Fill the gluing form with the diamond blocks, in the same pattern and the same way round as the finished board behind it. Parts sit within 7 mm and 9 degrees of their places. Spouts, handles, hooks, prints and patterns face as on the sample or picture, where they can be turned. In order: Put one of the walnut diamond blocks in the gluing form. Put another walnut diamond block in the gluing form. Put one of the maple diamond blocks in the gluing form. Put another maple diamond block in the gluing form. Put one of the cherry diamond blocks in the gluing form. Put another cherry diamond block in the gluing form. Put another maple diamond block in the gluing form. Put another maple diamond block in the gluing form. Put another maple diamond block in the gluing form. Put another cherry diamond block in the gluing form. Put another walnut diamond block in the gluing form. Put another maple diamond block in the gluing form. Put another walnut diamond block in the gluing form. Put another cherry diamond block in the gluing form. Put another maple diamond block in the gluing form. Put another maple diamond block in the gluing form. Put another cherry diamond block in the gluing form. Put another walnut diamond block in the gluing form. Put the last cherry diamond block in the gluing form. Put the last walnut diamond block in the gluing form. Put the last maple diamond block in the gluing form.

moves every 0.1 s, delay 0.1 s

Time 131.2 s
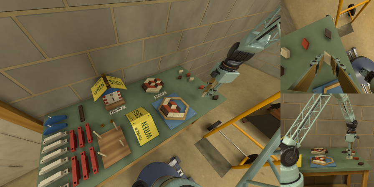C550 R632644371502600501495502400033e595470301

R456500474499499502500
R456500474
R457500474
R456500474498499502500
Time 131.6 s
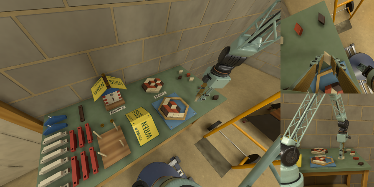C550 R612644359502600502496502400033e585463296

R457500475
R460501476
R464502479
R472502484
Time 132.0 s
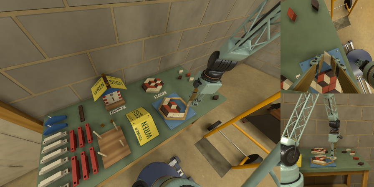C550 R594644348502600501497501400033e575458291

R480503488499499502500
R488502493
R493501497
hold
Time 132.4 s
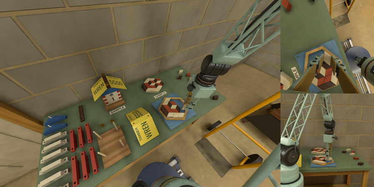C550 R584645342501600501497501400033e570456289

hold
hold
hold
hold
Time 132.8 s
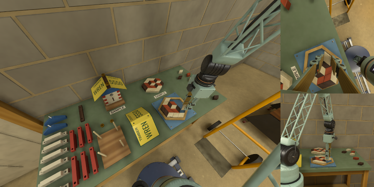C550 R584645342500600500497500400033e570456289

hold
R500507500
R500513500
R499513501
R498508501
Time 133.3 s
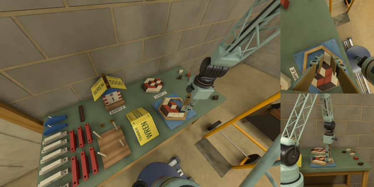C550 R584649342500600500498500400033e570458292

R499508501
R500510500
R500509500
R500507500500500500510
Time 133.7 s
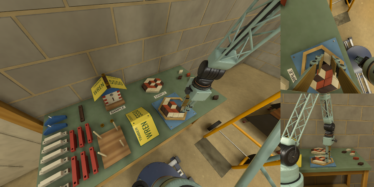C550 R583653343500600500498500400033e571460296

R500504500500500500507
hold
hold
R500499500
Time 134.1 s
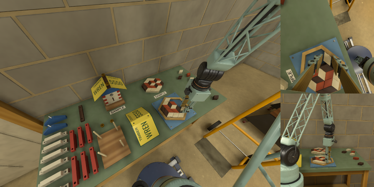C550 R583654343500600500498500400041e572461297

R500492500
R500486502
R500490512
R500500522
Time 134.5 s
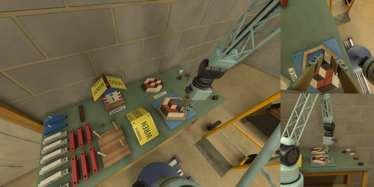C550 R583651344500600500498500400040e571460295

R500506517
R500506505
R498503497
R495503493
